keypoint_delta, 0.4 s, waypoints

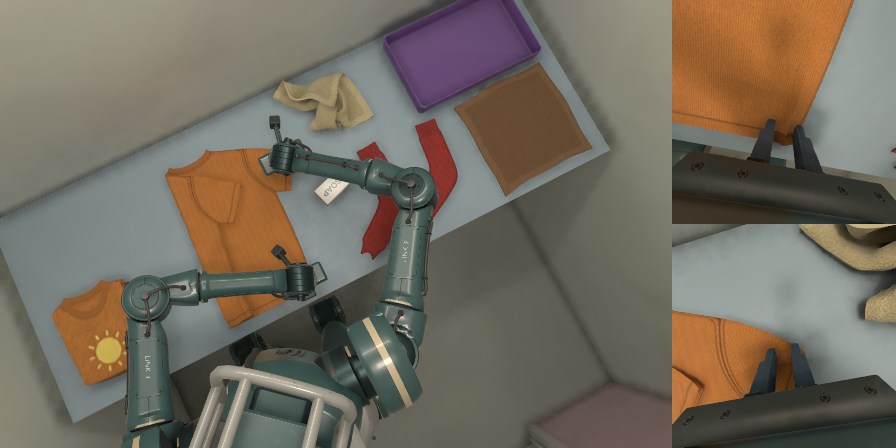R -138 1245 345, -16 95 28, 89 1 46, 20. L -73 1247 20, -1 100 0, 90 1 44, 25. Base. Camera 2061, 0 99 13, 100 0 0

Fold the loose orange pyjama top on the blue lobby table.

R501505500505500503495500498 L499503500495500497505500502 B500500500
